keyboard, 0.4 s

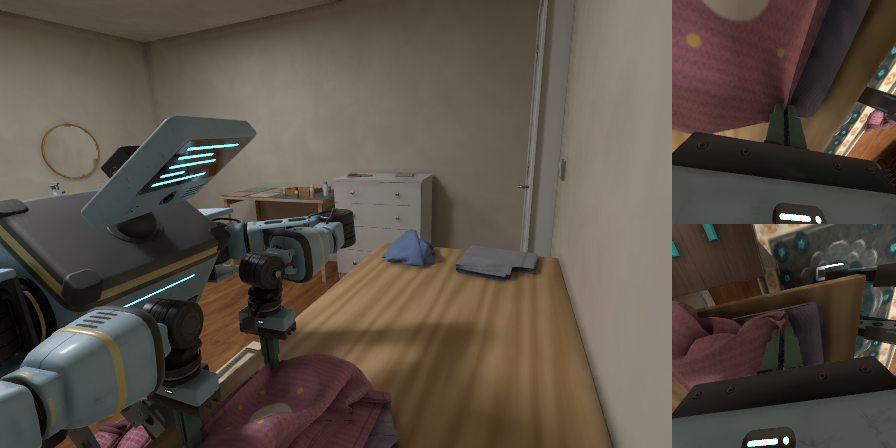R -257 472 508, 1 100 1, -91 0 41, 4. L -159 470 709, 1 100 -1, -92 1 39, 3. Base. Camera 1333, -1 24 97, 100 4 0

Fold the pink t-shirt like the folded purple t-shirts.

R> d12 r39 s6 k2 l4 x4 L> d13 r39 s6 k1 l4 x3
